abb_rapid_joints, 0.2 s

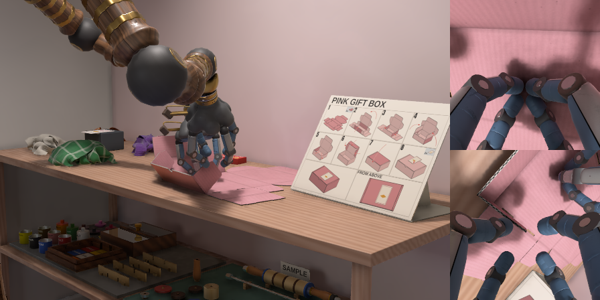R joints 77 44 -115 121 34 -68 48, 566 -129 108, 36 32 -88, 92 1 38, 50, tips 0 -35 179, 35 0 179, 0 35 178, -35 0 179. L joints 35 61 -110 89 67 -59 17, 619 27 23, 0 -25 -97, -72 67 -18, 12, tips 0 15 178, 16 0 179, 0 -16 179, -15 0 178. Torso joints 495. Base. Camera -323 -1514 373, 55 82 -15, 83 -55 0
T_ROB_R: MoveAbsJ [76.7,44.4,-114.8,120.8,34.3,-68.4,47.8], vmax, fine, tool0;
T_ROB_R: g_MoveTo 50.1;
T_ROB_R: Set_thumb [0.0,-34.6,179.1];
T_ROB_R: Set_index [35.1,0.0,178.8];
T_ROB_R: Set_middle [0.0,35.1,178.4];
T_ROB_R: Set_ring [-35.0,-0.1,178.7];
T_ROB_L: MoveAbsJ [35.2,61.2,-110.3,89.2,67.0,-58.8,17.1], vmax, fine, tool0;
T_ROB_L: g_MoveTo 11.8;
T_ROB_L: Set_thumb [0.0,15.0,177.6];
T_ROB_L: Set_index [16.0,-0.2,178.9];
T_ROB_L: Set_middle [-0.2,-16.4,178.9];
T_ROB_L: Set_ring [-15.2,0.2,178.0];
Set_torso [495.1];
Set_base [0.0,0.0,0.0];

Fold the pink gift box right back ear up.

T_ROB_R: MoveAbsJ [76.7,44.9,-111.2,121.4,38.5,-71.0,49.2], vmax, fine, tool0;
T_ROB_R: g_MoveTo 59.2;
T_ROB_R: Set_thumb [0.0,-39.6,179.1];
T_ROB_R: Set_index [40.1,0.0,178.8];
T_ROB_R: Set_middle [0.0,40.1,178.4];
T_ROB_R: Set_ring [-40.0,-0.1,178.7];
T_ROB_L: MoveAbsJ [35.0,60.0,-110.8,87.4,66.7,-57.3,15.8], vmax, fine, tool0;
T_ROB_L: g_MoveTo 30.0;
T_ROB_L: Set_thumb [0.0,32.8,185.5];
T_ROB_L: Set_index [16.7,-0.3,179.4];
T_ROB_L: Set_middle [-0.2,-17.1,179.4];
T_ROB_L: Set_ring [-30.7,1.6,185.0];
Set_torso [493.8];
